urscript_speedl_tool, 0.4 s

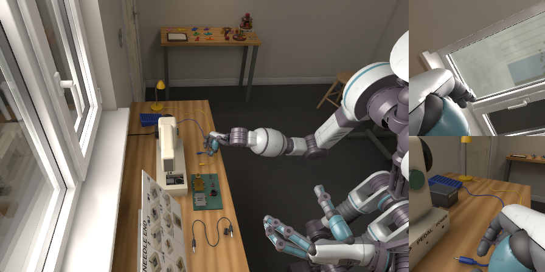R 64 1090 1158, -47 88 -9, -24 -3 97, 11, tips 24 36 133, 26 80 135, 9 54 93. L 237 544 399, -48 -6 88, 85 -28 44, 119, tips 21 14 152, 30 -130 154, 6 -130 154. Base. Camera 1136, 3 65 76, 100 -5 0

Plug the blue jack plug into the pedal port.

speedl(in_tool([0.008, 0.057, 0.088, 0.01, -0.13, -0.02]), a=5) # right
rq_move(231) # right
set_thumb([0.000, 0.000, 0.000]) # right
set_index([0.000, 0.000, 0.000]) # right
set_middle([0.000, 0.000, 0.000]) # right
speedl(in_tool([0.000, 0.000, 0.000, 0.00, 0.00, 0.00]), a=5) # left
rq_move(0) # left
set_thumb([0.000, 0.000, 0.000]) # left
set_index([0.000, 0.000, 0.000]) # left
set_middle([0.000, 0.000, 0.000]) # left
set_base([0.000, 0.000, 0.000])
